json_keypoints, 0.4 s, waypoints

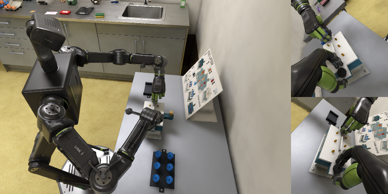R 460 -139 119, -1 -1 -100, 47 88 -1, 34, tips 15 22 124, 24 71 125, 6 71 125, -10 40 64, -22 39 59. L 516 60 118, 0 0 -100, 26 97 0, 37, tips 15 -20 124, 24 -73 125, 6 -73 125, -10 -40 66, -21 -39 59. Base. Camera 333 -746 938, 11 71 -70, 99 -14 1
{"right": {"points": [461.3, -138.0, 238.7, 447.5, -162.6, 119.0, 472.9, -114.8, 118.5], "thumb": [15.0, 22.2, 124.2], "index": [23.9, 71.5, 125.4], "middle": [6.1, 71.2, 125.1], "ring": [-9.8, 39.8, 64.1], "little": [-21.7, 39.5, 58.8]}, "left": {"points": [515.5, 59.8, 238.4, 523.4, 87.5, 118.4, 508.4, 32.1, 118.4], "thumb": [15.1, -20.2, 124.3], "index": [23.7, -72.6, 125.3], "middle": [6.5, -72.7, 125.1], "ring": [-9.9, -40.1, 66.3], "little": [-21.3, -39.3, 59.3]}, "base": [0.0, 0.0, 0.000]}

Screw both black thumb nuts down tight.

{"right": {"points": [461.5, -138.4, 239.3, 463.7, -160.6, 119.3, 458.0, -116.5, 119.3], "thumb": [15.0, 27.2, 124.2], "index": [23.9, 66.5, 125.4], "middle": [6.0, 67.1, 125.0], "ring": [-9.8, 39.9, 65.8], "little": [-21.5, 39.5, 59.0]}, "left": {"points": [515.5, 59.6, 236.7, 523.7, 88.1, 116.8, 508.4, 31.8, 116.6], "thumb": [15.3, -20.9, 124.8], "index": [23.9, -74.6, 126.1], "middle": [6.5, -72.9, 125.2], "ring": [-10.0, -40.1, 66.4], "little": [-20.6, -39.3, 59.1]}, "base": [-0.1, 0.0, 0.000]}
